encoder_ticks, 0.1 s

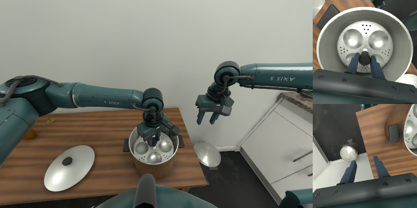R joints 120 55 -118 117 -76 80 -121, 402 -236 223, 1 1 -100, 4 100 1, 46. L joints 94 14 -97 106 -88 83 -53, 366 -14 160, 0 0 -100, -58 82 0, 30. Torso joints 411. Base. Camera 115 -6 551, 79 -6 -62, -7 -100 0
3415,2679,710,3379,1182,2961,666,46,3118,2207,940,3256,1043,2990,1448,30,411,0,0,2048

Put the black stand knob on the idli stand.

3415,2679,710,3379,1182,2961,666,46,3112,2207,943,3254,1044,2993,1104,0,411,0,0,2048
